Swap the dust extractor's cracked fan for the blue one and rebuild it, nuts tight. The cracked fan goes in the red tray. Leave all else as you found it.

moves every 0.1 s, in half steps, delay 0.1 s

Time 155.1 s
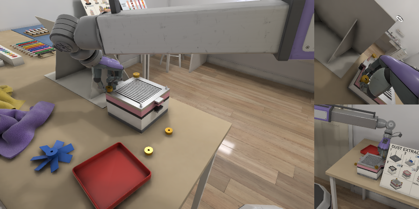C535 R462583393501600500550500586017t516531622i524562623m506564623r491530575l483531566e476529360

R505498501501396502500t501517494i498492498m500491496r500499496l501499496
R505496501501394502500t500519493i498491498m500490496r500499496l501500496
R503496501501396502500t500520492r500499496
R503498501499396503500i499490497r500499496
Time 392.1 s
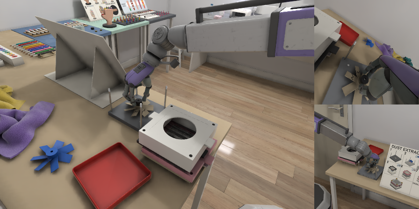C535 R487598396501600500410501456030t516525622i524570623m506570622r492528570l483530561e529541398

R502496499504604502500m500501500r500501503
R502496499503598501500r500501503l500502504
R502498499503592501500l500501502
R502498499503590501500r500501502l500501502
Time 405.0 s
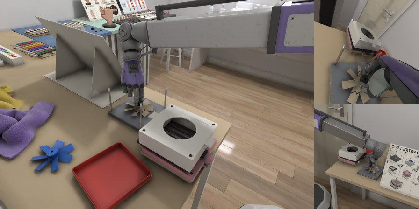C535 R487598396500600500514500401019t515530622i524565623m506563623r492528565l483531556e500542410

R504496500501606502500t501500500i500501500r500500499
R504498500499612503500t501498500i500505500m500503500
R503498501499612503500t501495500i500506500m500506500r500500503l500500502
R503496501501612502500t501495500i500504500r500500505l500501509
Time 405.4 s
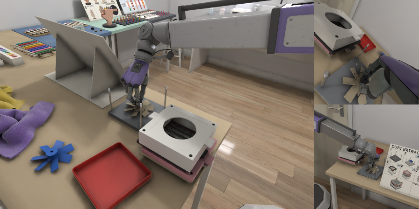C535 R487598396501600500446501416023t515528622i524566623m506565623r492528565l483531557e518541407

R502496499501610502500t500497500r499502509l499501507
R502498499501610502500t500499500l500500504
R503496501501606502500t500501500m501500500l500500505
R502496499504602502500r500502504l500501506
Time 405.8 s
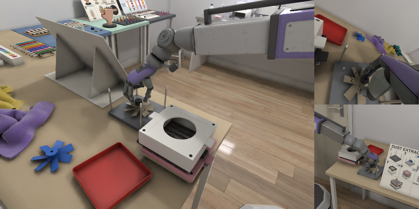C535 R487598396502600499402501482032t515524622i524571623m506571623r492530574l482531564e533541392

R502496499504596502500r500501503l500501502
R499496498503590501500r500501502l500501502
R500498500503592501500l500501503
R500498500504596500500
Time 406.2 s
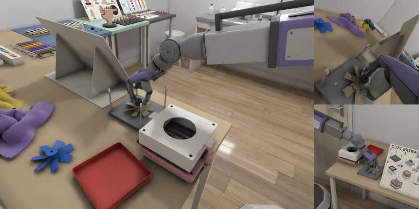C535 R487598396501600498418502558031t515525622i524570623m507571623r491531578l482532568e532540371

R500496500504600500500
R498496501504604500500l500500501
R499496503502608499500
R499496503502610499500
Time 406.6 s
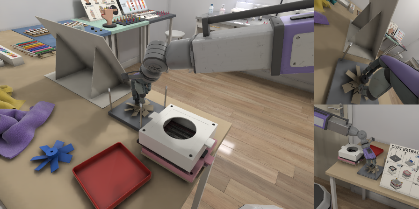C535 R487598396500600499470501595031t515525622i524570623m507571623r491532578l482532570e522540363

R501496502503612498500
R500498500501612497500
R500500500501612497500
R501500502501610497500
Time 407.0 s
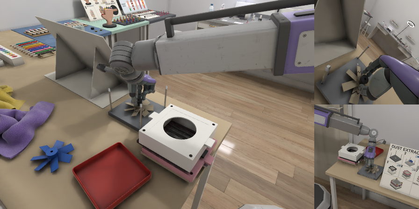C535 R487597396499600500548501588031t515525622i524570623m507571623r491532578l482532570e501541363

R501498502499598498500
R501496502498556497500
R501496502498518497500
hold
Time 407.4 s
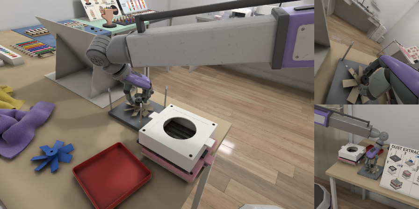C535 R487598396500600501591500542031t515525622i524570623m507571623r491532578l482532570e487542373

hold
Rt500503500i500494500m500497500
Rt500505500i500492500m500495500
Rt499505500i500492499m500495500
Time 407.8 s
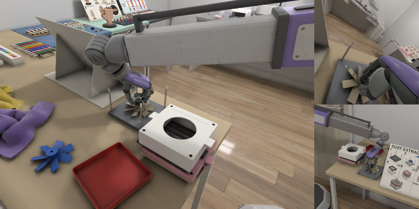C535 R487598396501600500591500540030t516525622i524569623m507570623r491532578l482532570e486542373

Rt499505500i500493499m500495500
Rt500505500i500499500m500495500
Rt500502500m500499500
R502498499t501509497i499496499m499496498r500499498l501500499
Rt502515494i498492498m499493496r500499496l501499496
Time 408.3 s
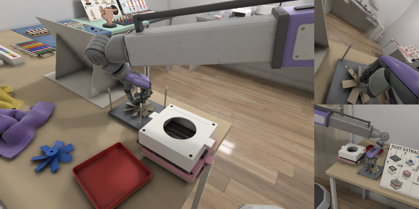C535 R487598396501600500591499541020t515529623i524564623m507565624r491532578l482532570e486542373

R503498501501488502500m499492497l502499496
R503498501501446502500t501515495i499491498m500492497r500499496l502499496
R503498501500408500500i499491498r500499496l502499496
R503496498500394500500t501516494i499491498m500491497r500499496l501499496
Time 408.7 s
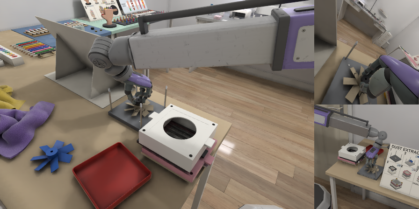C535 R487598396500600500578500563017t516531622i524562623m506564622r492530575l483531565e489542370

R503496501500390500500t501519493i498490497r500499496l501499496
R503498501501388502500t501521492i498489497m500489496r500499496l500500497
R503498501499388503500r500499496l500500497
R504498500499388503500r500499496
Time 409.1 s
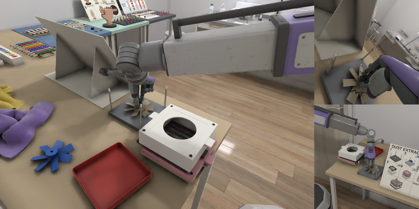C535 R487598396501600500509500600017t516531622i524562623m506564623r492529570l484530560e508541361

R504498500499390503500r500499496l500500498
R503498501499396503500r500500496l500501498
R503498501499400503500
R503498501499406503500
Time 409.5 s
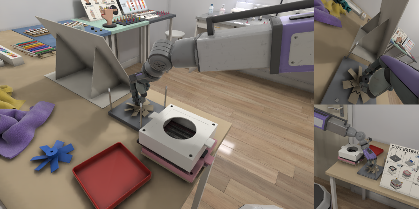C535 R487598396501600500436501576017t516531622i524562623m507564623r492528566l483531557e527540366

R503498501499410503500t500520492r500500497
R503498501499410503500
R503498501498406501500
R501498502497398502500
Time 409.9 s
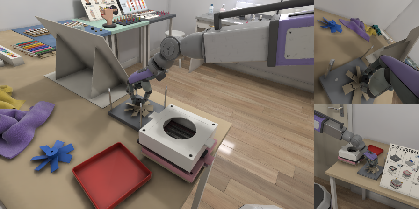C535 R487598396501600501402501520017t516531622i524562623m507564623r492528565l483531556e535540379

R501498502497392502500
R501498502497390502500
R501498502497388499500
R501498502497388499500
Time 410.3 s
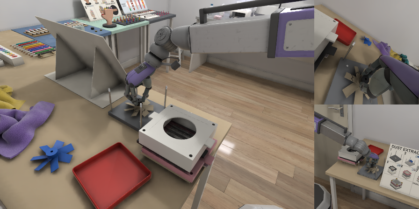C535 R487598396500600501423501436017t515531622i524562623m507564623r492528564l483531556e526541402

R501498502497388499500
R501498502497388499500
R500496500499388498500
R500496500498404497500
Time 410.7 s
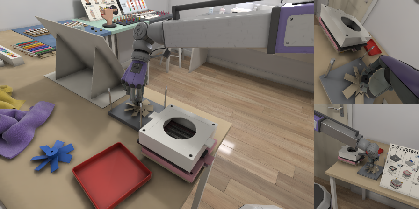C535 R487598396499600501484501401017t515531622i524562623m507564623r492528564l483531556e511542409

R500498500498444497500
R500498500499480498500
Rt501519493
Rt500514495i499493498m499492497
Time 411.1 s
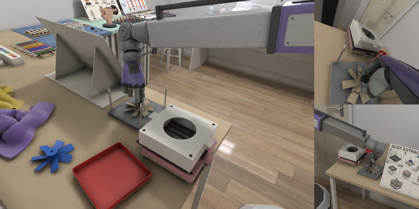C535 R487598396500600500519500402017t515531622i524562623m507564623r492528564l483531556e499542409

Rt500509497i499495499m499495498
R502496499500504500500t500502500i500499500m500499500r500500499
R502494499500520500500t500499500i499500500m501500500r500500501
R502496499500558500500i500501500m501501500r499500500
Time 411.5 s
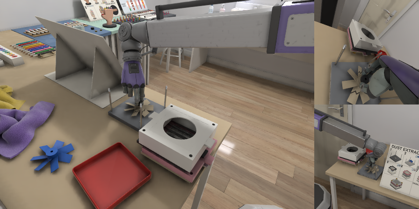C535 R487597396500600500516500401019t515530622i524563623m506565623r492528564l483531556e499542409

R503498501500592500500r500500499
R503498501500608500500t500500499i500501500m500502500r500500499
R503496501499610503500t500497500i500504500m500504500
R503496501501612502500t500495500i499507500m500505500r500500503l500500505
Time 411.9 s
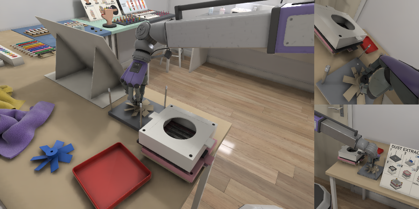C535 R487597396501600500443501418023t515528622i524565623m507567623r492528565l483531557e519541407

R503496501501612502500
R502498499501612502500t500498500m499502500r499502509l499501510
R504498500502610503500r499501506l500500505
R504496500504604502500r499501505
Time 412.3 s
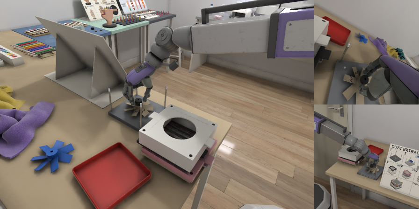C535 R487597396502600499403501475032t515524622i523571623m506571623r492529572l482531564e531540396

R502496499503602501500r500501503l500501502
R502498499503596501500r500501503l500502504
R502498499503592501500
R502498499503592501500r500501502l500501504
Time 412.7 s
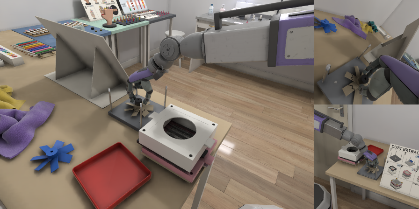C535 R487597396501600498411502545032t515524622i523571623m506571623r491530576l482532567e535540378

R500498500504596500500l500500502
R500496500504600500500
R501496502504606500500l500500501
R501498502503610498500
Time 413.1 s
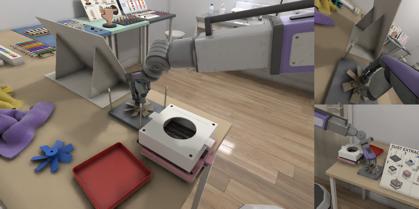C535 R487597396500600499462501592032t515524622i523571623m506571623r491531578l482532570e526540365

R499498503503610498500
R499496503501610497500
R500496500501612497500
R503498501501612497500
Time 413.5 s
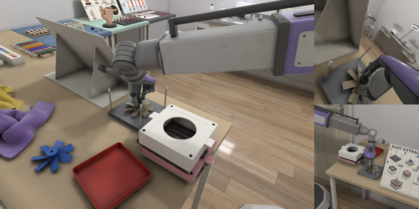C535 R487597396499600499541501591032t515524622i523571623m506571623r491531578l482532570e506541361

R503500501501610497500
R501498502498592497500
R501498502498552497500
hold
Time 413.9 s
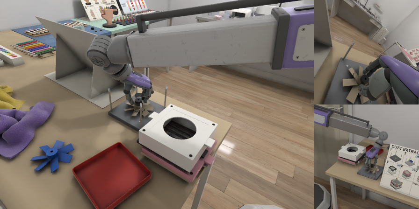C535 R487598396499600500590500543032t515524622i523571623m506571623r491531578l482532570e488542371

hold
hold
Rt500503500i500496500m500496500
Rt500505500i500494500m500494500
Rt500505500i500494500
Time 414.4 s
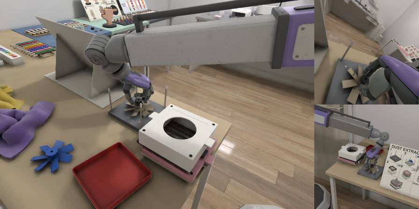C535 R487598396500600500592500540031t515525622i523570623m506570623r491531578l482532570e486542373

Rt500504500i500494500m500494500
Rt500504500i500494499m500494500
Rt500499500i500498500m500496500
Rt501508497i500497499m500497498r500500499
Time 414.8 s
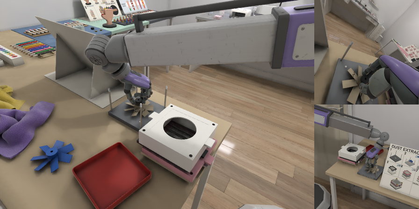C535 R487598396500600500592500540020t515528622i524563623m506564624r491531578l482532570e486542373

Rt502516494i499493498m500493496r500499496l501499497
Rt503523492i498489498m500490495
Rt502521492r500499496l502499496
R503496501500484500500r500499496l502500496
R503496501500442500500r500499496l502500496
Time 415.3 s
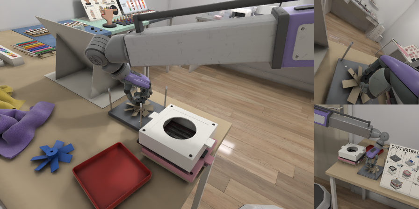C535 R487598396500600500591500541017t516530622i523562623m507563623r492530574l483531566e486542373

R503496501501406502500t501515495i499493498m499492497r500499496l501499496
R502496499499390503500t499516494i499492498r500499496l500499496
R500496500501390502500t497518493i499489497r500499496l500499496
R501496502501388502500t496519493i498487497m501494497r500499496
